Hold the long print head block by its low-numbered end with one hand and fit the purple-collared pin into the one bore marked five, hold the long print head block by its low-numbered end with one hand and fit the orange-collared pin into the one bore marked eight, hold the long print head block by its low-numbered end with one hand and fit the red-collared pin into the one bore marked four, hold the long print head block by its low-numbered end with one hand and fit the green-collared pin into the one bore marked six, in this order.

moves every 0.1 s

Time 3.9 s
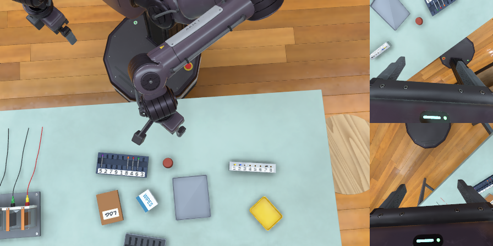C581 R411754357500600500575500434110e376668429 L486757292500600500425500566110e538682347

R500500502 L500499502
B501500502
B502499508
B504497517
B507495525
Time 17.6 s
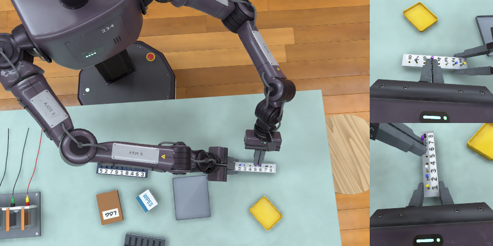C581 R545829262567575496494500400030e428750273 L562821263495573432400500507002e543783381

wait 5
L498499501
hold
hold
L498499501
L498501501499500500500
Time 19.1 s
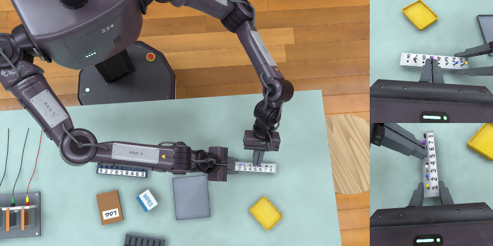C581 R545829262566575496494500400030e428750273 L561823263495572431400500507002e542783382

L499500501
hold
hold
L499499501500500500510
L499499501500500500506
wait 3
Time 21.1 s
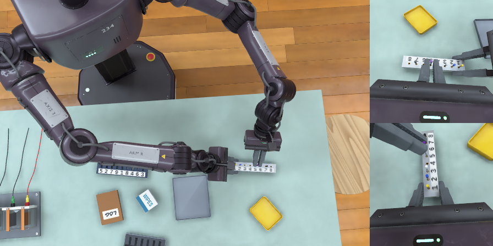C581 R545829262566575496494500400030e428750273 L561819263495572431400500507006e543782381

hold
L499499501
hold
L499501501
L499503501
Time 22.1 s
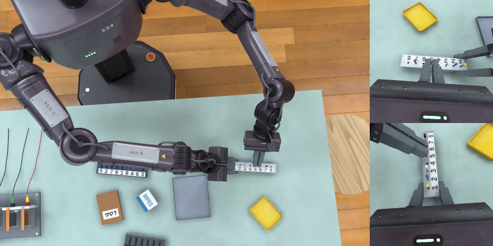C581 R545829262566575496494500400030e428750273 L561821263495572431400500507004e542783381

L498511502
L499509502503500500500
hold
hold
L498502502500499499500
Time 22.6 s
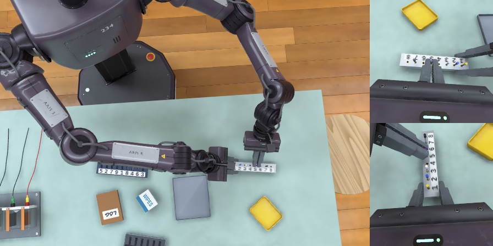C581 R545829262566575496494500400030e428750273 L561823263495573432400500507004e542783381

L498499501499499500510
L499498501500500500505
hold
hold
hold
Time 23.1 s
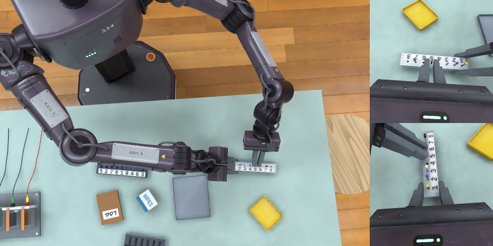C581 R545829262566575496494500400030e428750273 L561823263496573432400500506007e542783382

hold
hold
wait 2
L498494505
L498490509500501499500
L498491511499505495500
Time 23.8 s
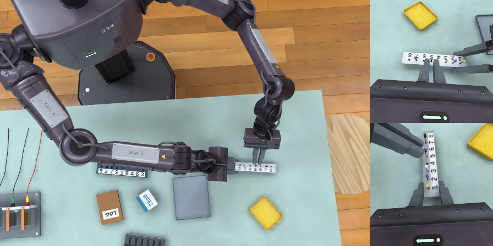C581 R545829262566575496494500400030e428750273 L562821265496573431400501507007e543783383

L496494512499511491500
L493493515499515487500
L488493517499517484500
L481493520499519482500
L475493523499521480500
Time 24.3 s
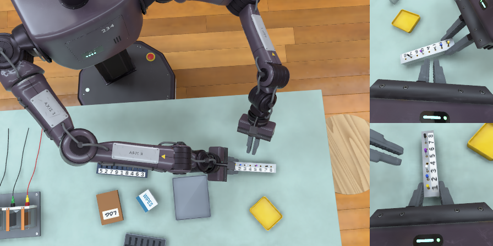C581 R545829262566575496494500400030e428750273 L555817275495572431413530538007e546778394

L466494525498523478500
L458495524498525477500
L449496523498526476500
L443496521498527475500
L436498517498528474500
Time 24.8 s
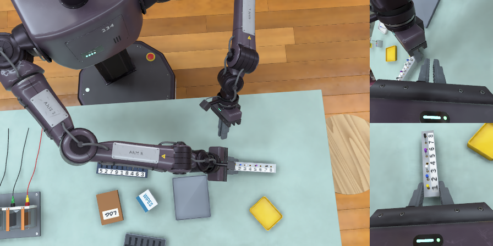C581 R545829262566575496494500400030e428750273 L532815287495572431456561566007e547769409

L431499512498528473500
L428501506498529473500
L427501499498529472500
L427502493497529472500
L430503487497529472500
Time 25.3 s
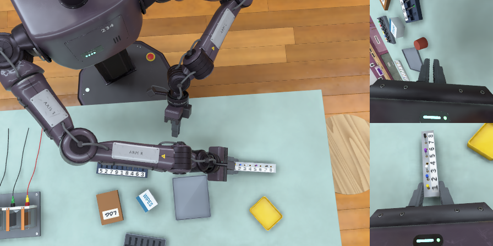C581 R545829263566575496494500400030e428750273 L493816289495571430531568567007e542782399

L435504482498528473500
L440505479498528474500
L448507477498527475500
L456507476498525476500
L464507476498523477500
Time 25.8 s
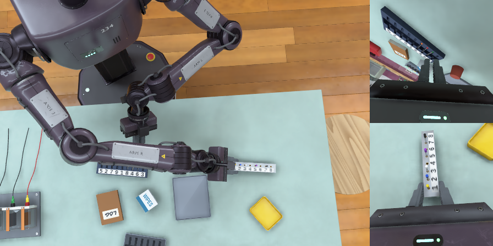C581 R545829262566575496494500400030e429750273 L460819275494571430589535528007e533791369

L472507476498522479500
L480507479498520482500
L486507482498517484500
L491505486499515486500
L495504490499512488500
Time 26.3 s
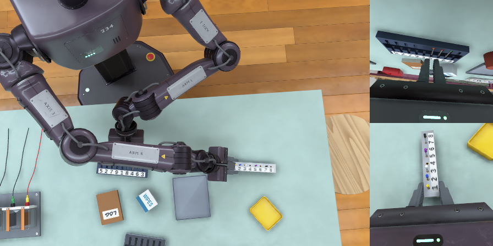C581 R545829262566575496494500400030e429750273 L451823265494571430600503494007e529782349

L498502495499507494500
L499500499
L499500501500500500500
L499500501
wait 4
L499500500
hold
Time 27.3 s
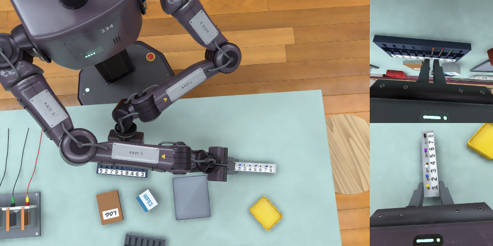C581 R545829262566575496494500400030e429750273 L451824264493571430600500491007e530780346

L499499500
hold
L499502501
L499506501
L499508501
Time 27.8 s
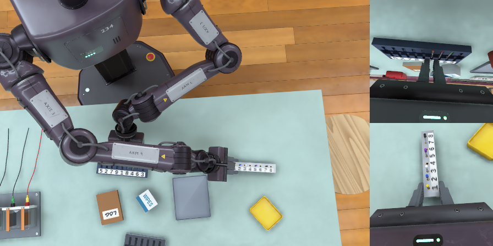C581 R545829262566575496494500400030e428750273 L451825264493571430600500491007e530780346

L499507501
L500505500
L500504500
L499503501
L499502501
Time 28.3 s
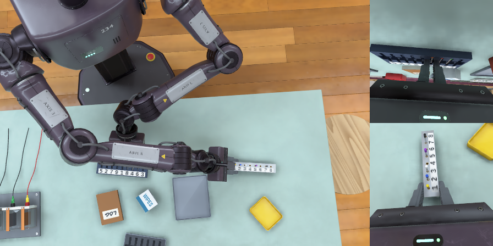C581 R545829262566575496494500400030e429750273 L451828264493571430600500490007e531778346

hold
hold
L499500501500500500493
hold
hold
hold
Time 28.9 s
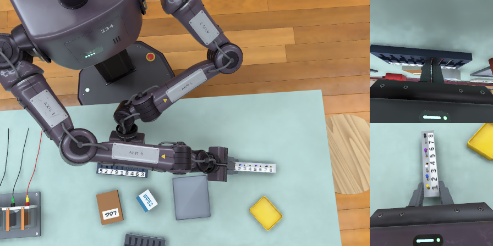C581 R545829262566575496494500400030e429750273 L451829264493571430600500491002e531778346

hold
hold
L498494500
L499489501500499500500
L500490505501495504500
L502493509501491509500
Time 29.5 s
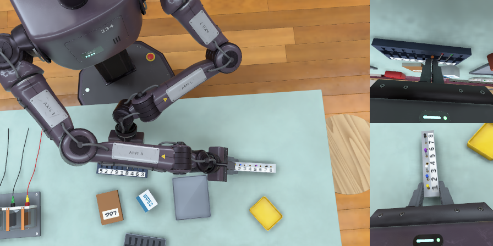C581 R545829262566575496494500400030e429750273 L451826264494571430600501492002e530781347

L506494513501488512500
L510493516501485514500
L516493519501483516500
L522492521501481518500
L530492522502479520500
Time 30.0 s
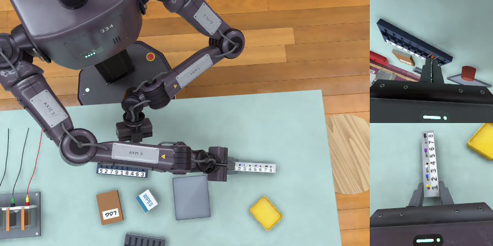C581 R545829262566575496494500400030e429750273 L459822274494571430592531523002e535786362

L537493523502478521500
L545493523502477522500
L553493522502476523500
L560494519502475524500
L565494516502474525500
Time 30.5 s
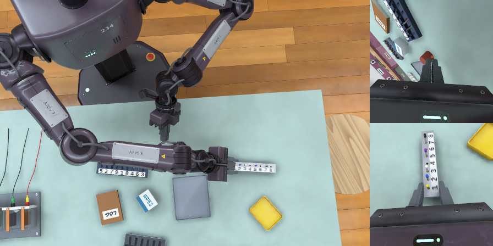C581 R545829262566575496494500400030e428750273 L487818286494571430551563559002e543782393

L570495511502473525500
L573495506502473525500
L574495500502473526500
L573496495502473526500
L570498491502473525500
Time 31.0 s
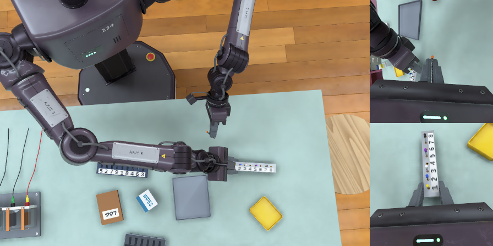C581 R545829263566575496494500400030e428750273 L524816288494571430488569572002e550763409

L567498486502473524500
L561499482502474524500
L555501479502475523500
L547502478502476522500
L539502477501477521500
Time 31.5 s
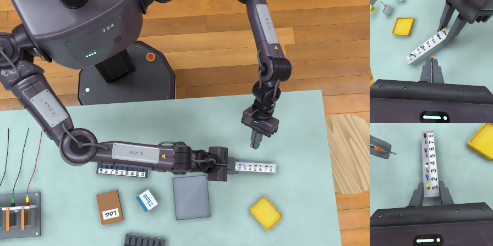C581 R545829262566575496494500400030e428750273 L562816277495572431423542549002e550770398

L530503478501479519500
L523504480502481518500
L515505482502482516500
L509504484501484514500
L505503488500486512500
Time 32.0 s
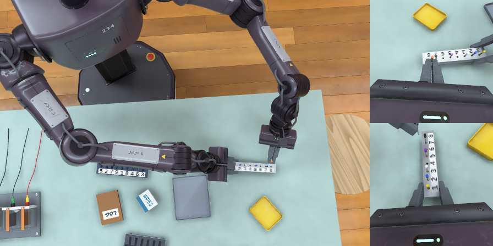C581 R545829262566575496494500400030e428750273 L574819265495572431402510517002e548775382

L502503491500489510500
L500503495501493505500
L499501499
L498500501500500500500
hold
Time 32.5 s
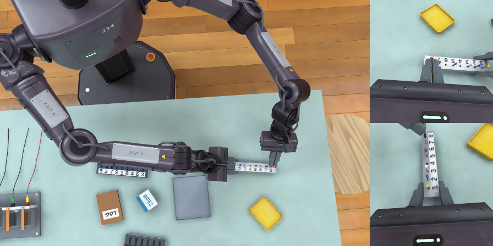C581 R545829262566575496494500400030e428750273 L575821262496573431400500506002e547776378

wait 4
L498498501
hold
hold
hold
L498500501
L499501501499500500500
L499502500
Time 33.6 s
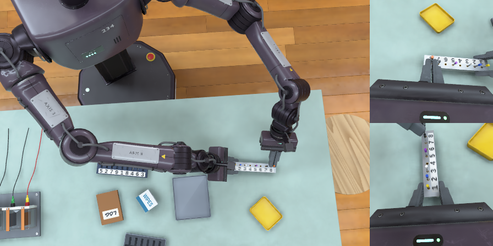C581 R545829262566575496494500400030e428750273 L575821263496572431400500506002e547777379

L499502501
L498502501
L498503501
hold
hold
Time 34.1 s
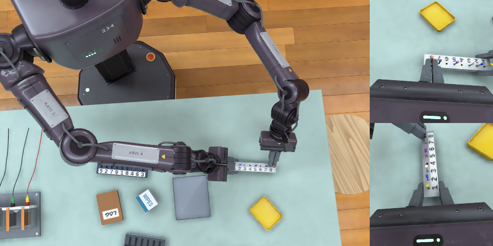C581 R545829262566575496494500400030e428750273 L575823263495572431400500506002e546777379

hold
L498498501500500500510
L499498501500500500506
hold
hold
L498499500
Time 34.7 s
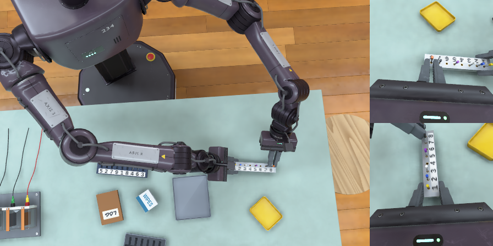C581 R545829262566575496494500400030e428750273 L575823263495572431400500506006e546777379

hold
L498498500
L498494501
L498490500
L499489500
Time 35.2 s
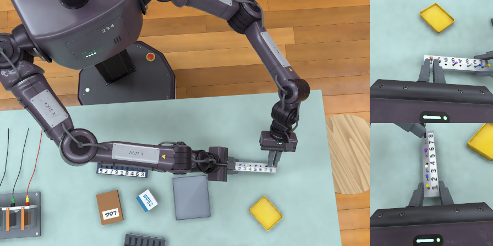C581 R545829262566575496494500400030e428750273 L575821262495572431400500506006e547777378

L499490500
L498493500
hold
hold
L499499501500500500494
hold
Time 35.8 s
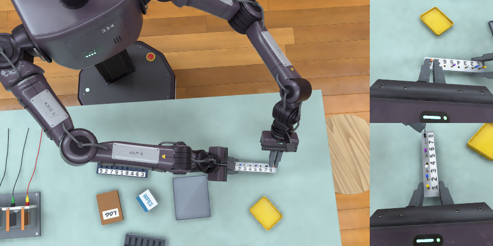C581 R545829262566575496494500400030e428750273 L575819262495572431400500506006e547776378

hold
hold
hold
hold
hold
L498501500
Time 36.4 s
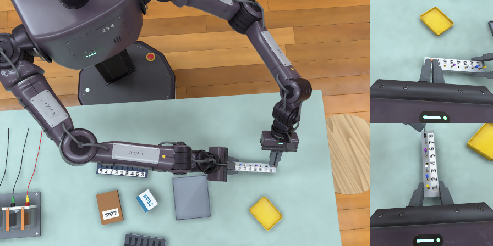C581 R545829262566575496494500400030e428750273 L575819262495572431400500506004e547776378

L498504500
L498507501501500500500
L499510501
L499511501502500499500
L498510501
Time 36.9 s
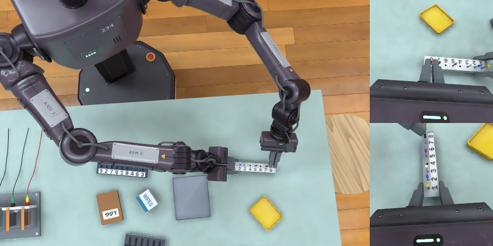C581 R545829262567574495493500400030e428750273 L575821262496572431400500507004e547776378

L498511501503500500500
L498511501
L498510501
hold
hold
hold
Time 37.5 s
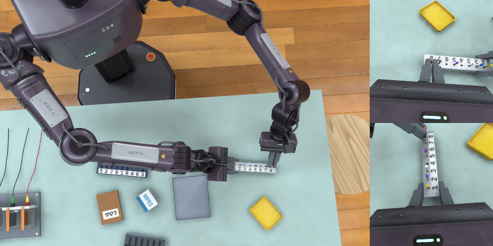C581 R545829262567574495493500400030e428750273 L575823262495573432400500507004e546777377

L498501501500500499500
L498499500499500500510
L498498500499500500505
hold
hold
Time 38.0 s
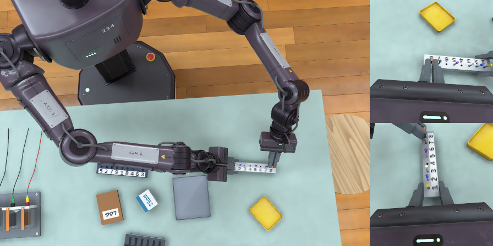C581 R545829262567574495493500400030e428750273 L575823262495572431400500507004e546777378

hold
L498498501
hold
hold
hold
L499495505
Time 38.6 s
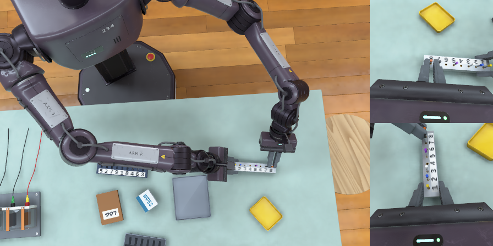C581 R545829262567574495493500400030e428750273 L575823262495572431400500507007e546777378

L499491509500501499500
L498491510500505495500
L496492509499510490500
L492494510499514487500
L487494513499517485500
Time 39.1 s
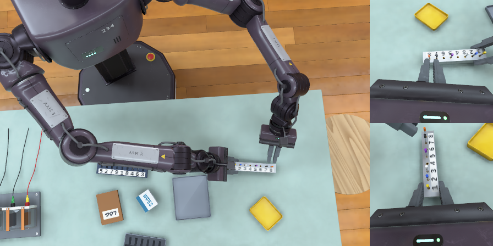C581 R545829262567574496494500400030e428750273 L573819267495572431403513520007e548775384

L480494517499519482500
L473494520499521480500
L464494522498523478500
L455495523498525477500
L445496522498526476500
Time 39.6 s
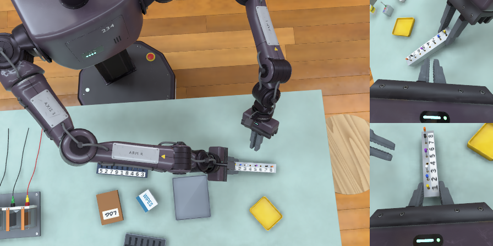C581 R545829262566575496494500400030e428750273 L557816278495572431432549555007e550769401

L437496520498527474500
L430498517498528473500
L426499512498528473500
L423500506498529473500
L421501500498530473500
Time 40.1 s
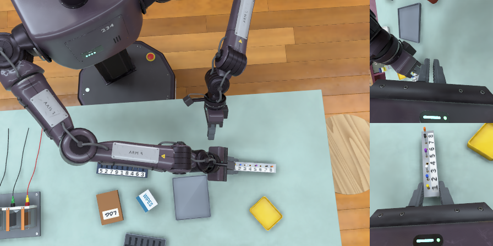C581 R545829263566575496494500400030e428750273 L518816286495572431501570572007e549768405

L422502493498529473500
L424503488497529473500
L429504483497528473500e481532448
L435505479498527473500
L444506477498526474500
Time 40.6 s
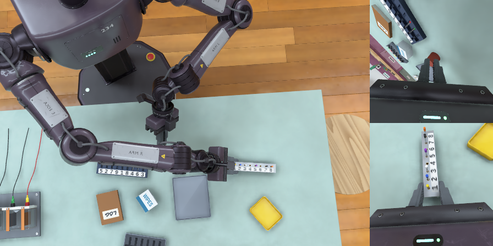C581 R545829262566575496494500400030e428750273 L478818279494571430570553548007e539786379

L452506477498525476500
L462506479498524478500
L470506480498522479500
L479506483498520481500
L485505486498517484500
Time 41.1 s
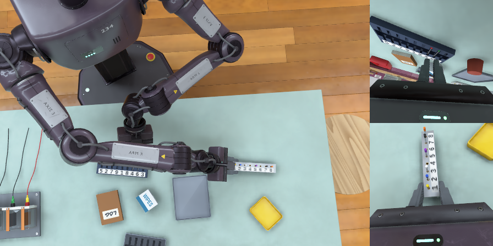C581 R545829262566575496494500400030e428750273 L458822267494571430598517508007e533784355

L491504490498514486500
L495504494499512489500
L498502497500507494500
hold
hold
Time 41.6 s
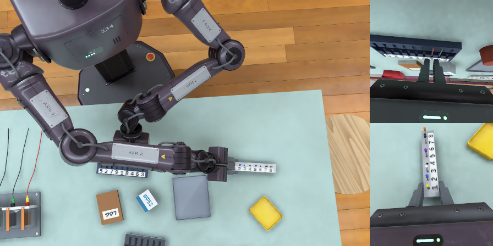C581 R545829262566575496494500400030e428750273 L456824263494571430600500491007e532779348

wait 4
L499500501
hold
hold
hold
L499504500
L499508500
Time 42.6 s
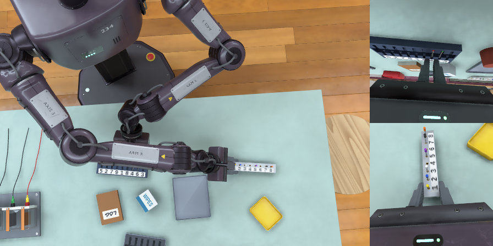C581 R545829262566575496494500400030e428750273 L455825264493571430600500491007e533779348

L500508500
L500506500
L499505500
L499504501
L498502501
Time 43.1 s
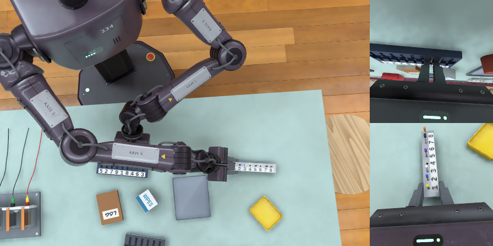C581 R545829262566575496494500400030e428750273 L456829263494571430600500491007e533778348

hold
L499500501
L499500501499501500493
hold
L499499500500500500500
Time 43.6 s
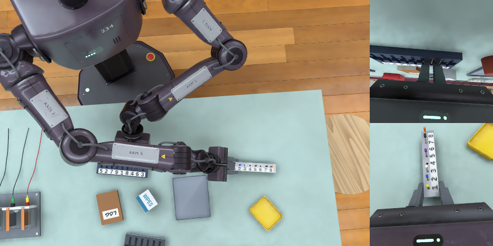C581 R545829262566575496494500400030e428750273 L456829264493571429599500490006e534777348

hold
hold
hold
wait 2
L499494501
L499489501500499500500
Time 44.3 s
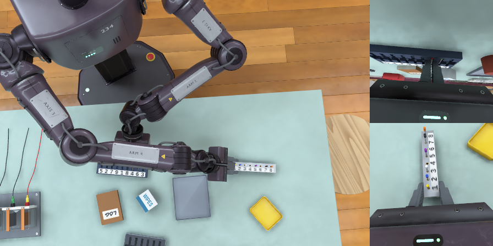C581 R545829262566575496494500400030e429750273 L456828264493571430600500490002e534777348

L501491504501495505500
L502493508501490510500
L505493512501486513500
L509492517501483515500
L515490523501481518500
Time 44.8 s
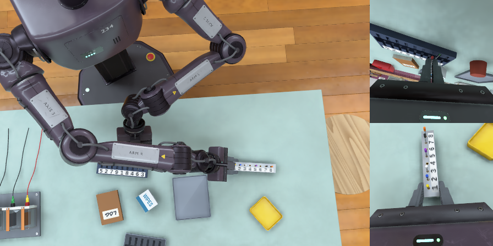C581 R545829262566575496494500400030e428750273 L458823269494571430597520511002e534783356

L522489527502479520500
L529488531502477522500
L536488533502476523500
L544488532502475524500
L550488530502473526500
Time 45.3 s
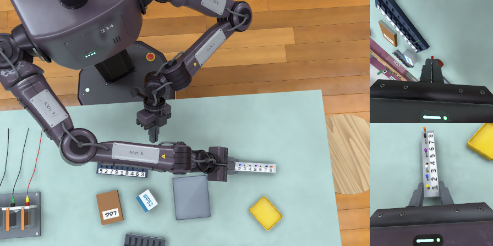C581 R545829262566575496494500400030e428750273 L477817285494571430566556550002e541785385

L556490526503472527500
L561492520503472527500
L564494511503471527500
L565495502502471528500
L564497492502471528500
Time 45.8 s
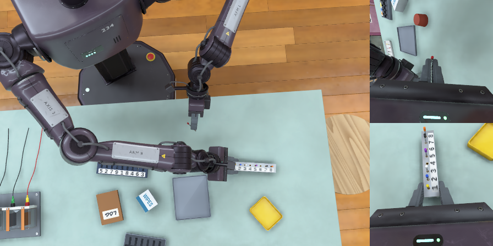C581 R545829263566575496494500400030e428750273 L508813294494572430503570572002e551761410

L562500484502471527500
L559503477502471526500
L553504473502472525500
L546506470502473525500
L539507468502475524500
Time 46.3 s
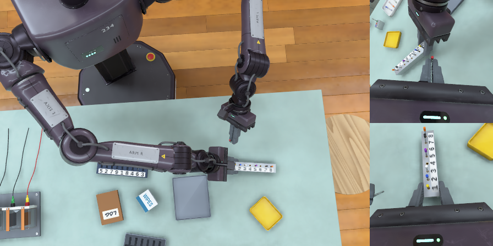C581 R545829262566575496494500400030e428750273 L544815280495572431428546553002e550767404

L530507470502476521500
L522507473501478520500
L515507478501480518500
L510506482501482516500
L506504487501485513500
